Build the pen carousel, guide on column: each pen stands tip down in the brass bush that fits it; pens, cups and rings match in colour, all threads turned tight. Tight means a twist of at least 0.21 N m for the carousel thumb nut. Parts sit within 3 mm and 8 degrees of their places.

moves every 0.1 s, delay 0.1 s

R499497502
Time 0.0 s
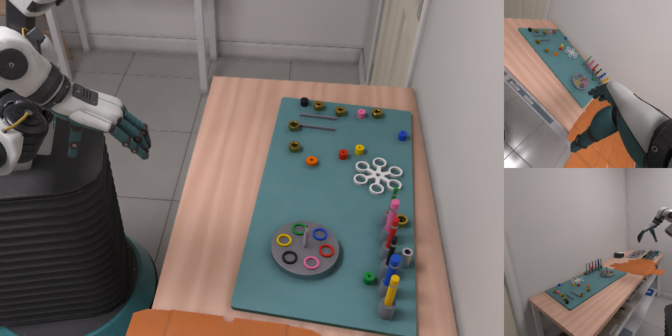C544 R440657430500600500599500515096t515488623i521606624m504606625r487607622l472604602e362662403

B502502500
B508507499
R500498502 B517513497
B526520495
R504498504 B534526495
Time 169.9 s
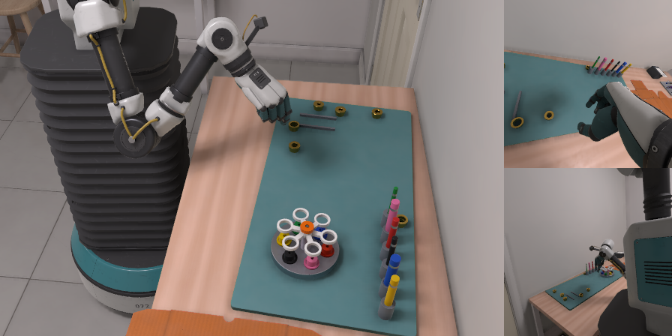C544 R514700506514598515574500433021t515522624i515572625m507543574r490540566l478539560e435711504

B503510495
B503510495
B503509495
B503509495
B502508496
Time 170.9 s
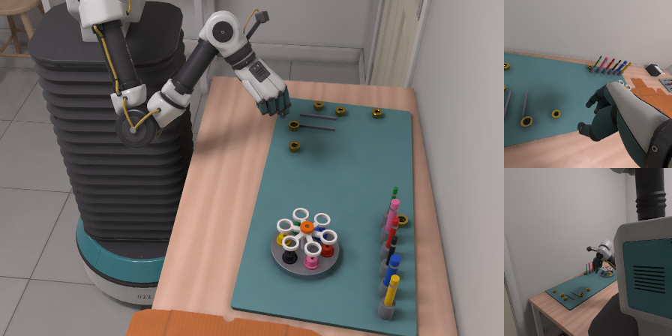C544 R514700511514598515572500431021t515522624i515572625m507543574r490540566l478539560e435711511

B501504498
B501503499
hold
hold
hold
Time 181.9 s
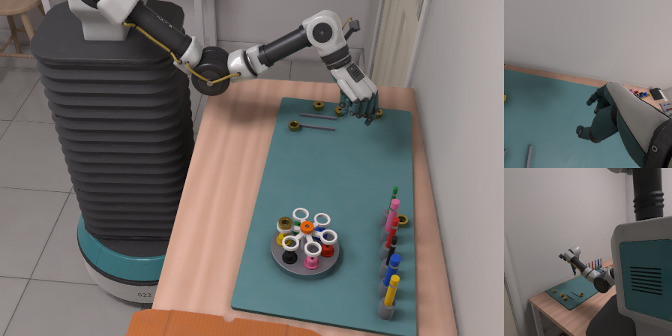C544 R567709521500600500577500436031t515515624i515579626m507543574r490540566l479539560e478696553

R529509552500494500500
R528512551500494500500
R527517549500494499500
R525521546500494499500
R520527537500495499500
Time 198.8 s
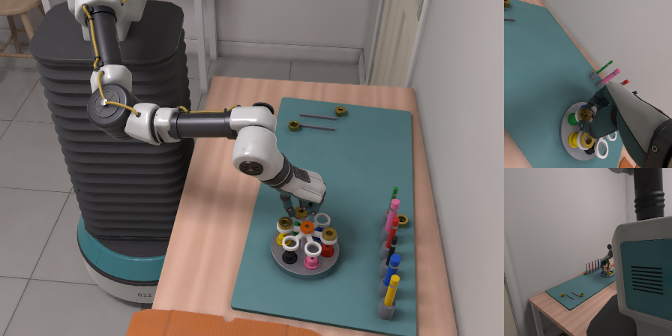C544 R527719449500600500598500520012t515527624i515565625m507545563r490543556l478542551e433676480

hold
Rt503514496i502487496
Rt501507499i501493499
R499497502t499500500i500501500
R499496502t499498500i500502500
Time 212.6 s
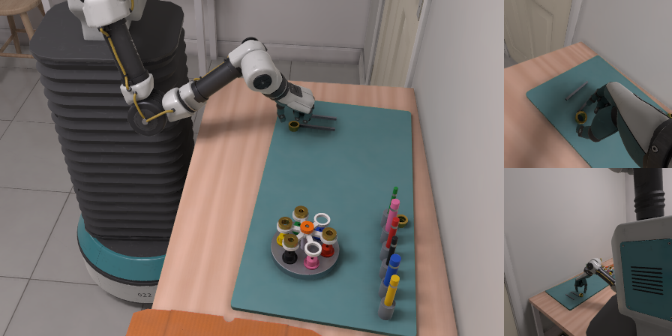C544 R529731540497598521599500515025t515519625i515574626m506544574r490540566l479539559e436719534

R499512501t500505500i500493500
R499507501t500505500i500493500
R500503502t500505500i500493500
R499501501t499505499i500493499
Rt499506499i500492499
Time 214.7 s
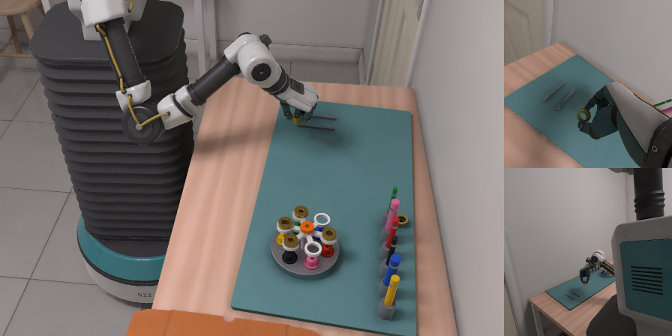C544 R531714518502598521600500492014t516525625i515564626m507544565r490542558l478541552e436707507

R505490444500518500500
R505493444500518500500
R505495443499518500500
R505497443499518499500
R505498443499518499500t500509498
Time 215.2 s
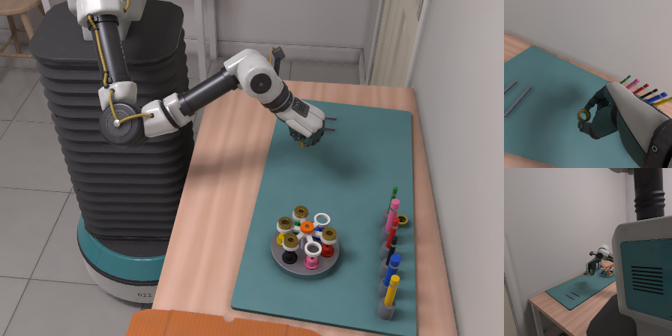C544 R533712493507598520594500466014t516525625i515564626m507544565r490543558l478541552e431693490

R506499443500518500500t500508498i501493498
R506499442500518500500
R506499443500518500500t500509498i501491498
R505500444499518500500t501511498i502490498m500501499r500500499
R505501447499517500500t501512497i502488497l500501499
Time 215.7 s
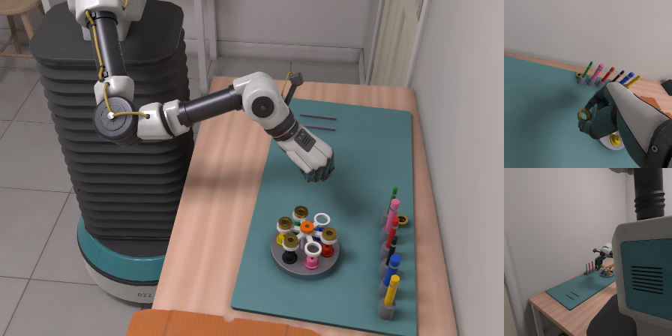C544 R536712465512598518580501440013t515526624i515565626m507544565r490543558l478541552e434687486

R504502454499514499500t501513497i502486496m500501498
R503504466499511499500t501514496i502485495m500500499r500501499
R501507479499507500500t501515496i503484495
R500506490499504500500
R500502496t500510498i501489497r500500499
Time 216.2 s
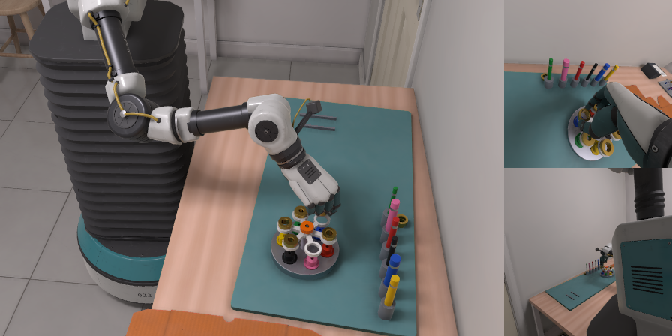C544 R538715446516598514567500425013t516527624i516564626m507545563r490543556l478542551e440687489

Rt500506499i500493498
Rt500507498m500500501r500500501
Rr500499501l501499501
Rm500500502
R498499501
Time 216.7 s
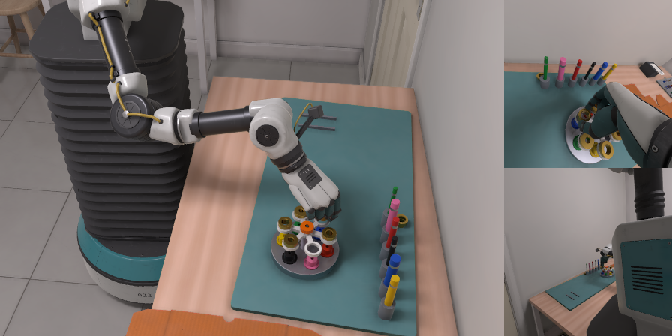C544 R538716446516598514566500425014t515526624i515565626m507545564r490542557l478541552e441687489

R497499500
R497500500
R498500500
R499501500
R500501499
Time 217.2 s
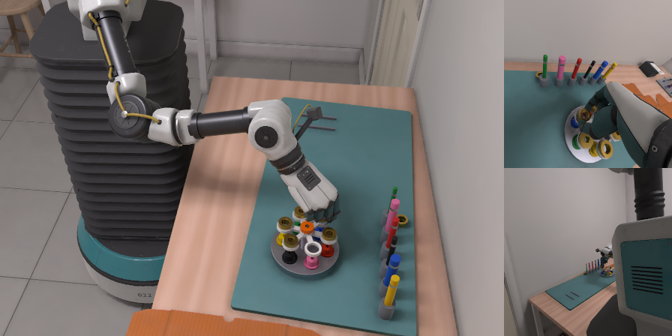C544 R537717445516598514566500425014t515526624i515565626m507545565r490542557l479541552e440688489

R500501500
R499501501
R499501501
R499501501
R499500502
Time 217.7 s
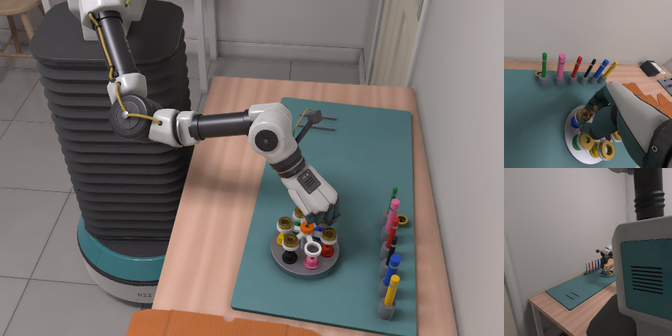C544 R538718445516598514566500425014t515526624i515565626m507545565r490542557l479541552e440688489

hold
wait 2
Rt501506499i501494499r500500501
Rt500502500i500498500r500500501
R499497501t500499500i500501500r500500499
R499494501t500497500i500503500r500500499
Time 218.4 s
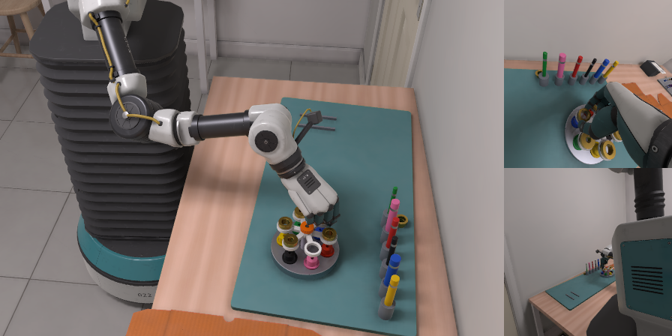C544 R537719445516598514566500425015t515525624i515566626m507545565r490542558l479541552e440688489

R499486501t500495500i500505500
R499477502500499500500t500492500i500509500m500498503r500500503l500500503
R500472506499493501500t500496500m500499504r500499504l500499503
R501473511498486502500i500504499m500500506r500499503
R502476513497481502500m499500506r500498504l501498503
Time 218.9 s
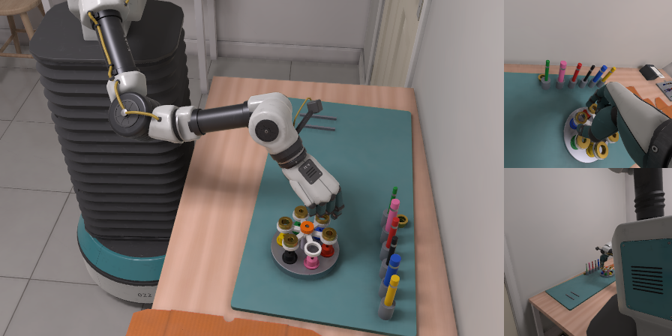C544 R538710447514598514572500431026t515518624i515575626m507544569r490541561l478540555e441685487

R502480514497480503500
R502482514497481503500r500499503l501499502
R502483514497481502500m500500501r500500502l500500502
R501485513497483501500
R500486511497485501500r500501501
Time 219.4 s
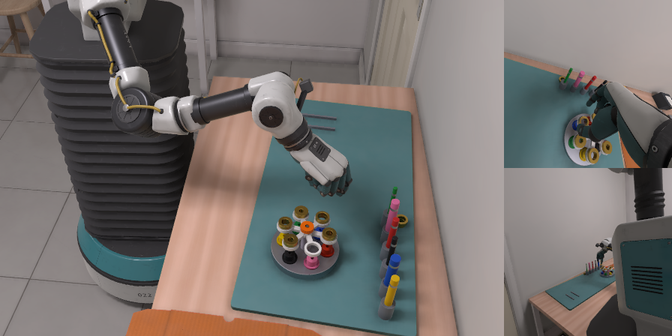C544 R539702453506599512590500457026t515518624i515575625m506543574r490540565l479538559e443681486

R500489508498489501500l500501501
R500492506499492500500r500500501
R500496504499496500500
hold
hold
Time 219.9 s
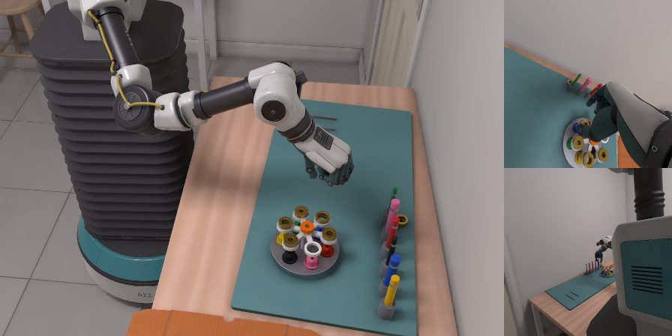C544 R539699455503599510595500468026t515518624i515575625m506543574r490540566l479539560e445680486

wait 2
B500498501
B499494502
B498490503
B497486504
B496481505
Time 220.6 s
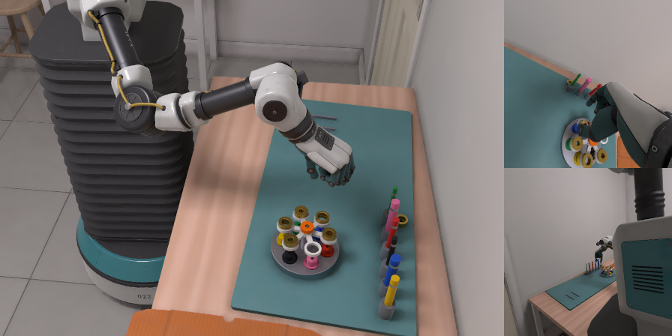C544 R540699453503599510595500469026t515518624i515575625m506543574r490540566l479539560e445680482

B496477507
B495474508
B494471509
B494467510
B494464511
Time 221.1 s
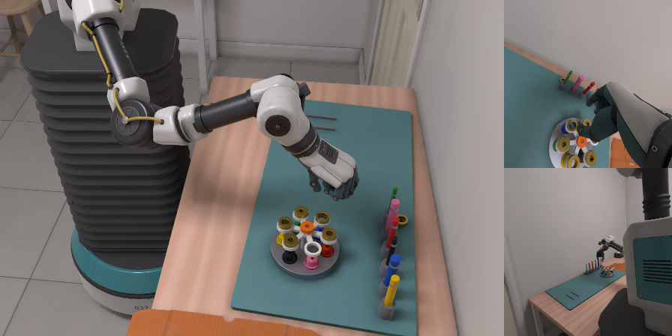C544 R541699442503599510596500472026t515518624i515575625m506543574r490540566l479539560e445680469

B493461512
B492458512
B492456513
B492454514
B491453515
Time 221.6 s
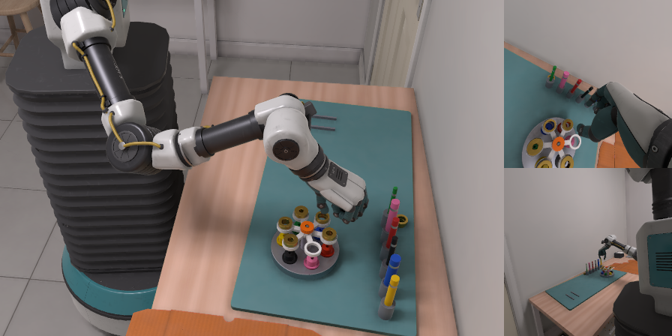C544 R544699428503599510597500476026t515518624i515575625m506543574r490540566l479539560e447680449

B491452514
B491452514
B491451515
B491450516
B492451515
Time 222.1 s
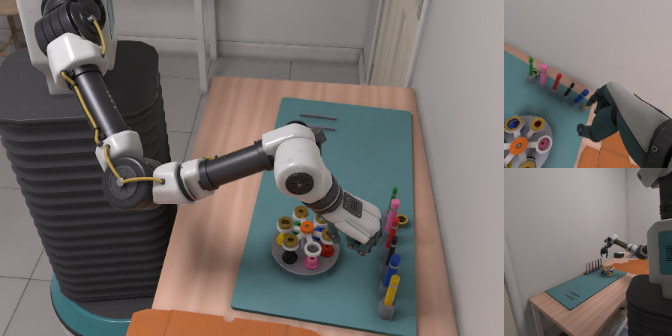C544 R548699408502599510598500482026t515518624i515575625m506543574r490540566l479539560e450680425

B492451514
B491453514
B491454514
B492457513
B493458512
